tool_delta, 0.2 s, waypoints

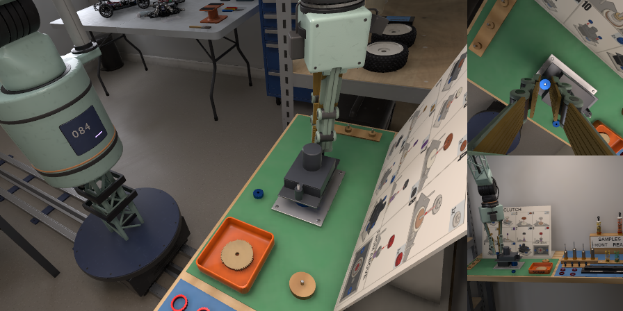R 117 378 469, -2 100 -2, -2 -2 -100, 19. Camera 475, -10 65 76, 99 15 0

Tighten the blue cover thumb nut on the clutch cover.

R500500500499501519508
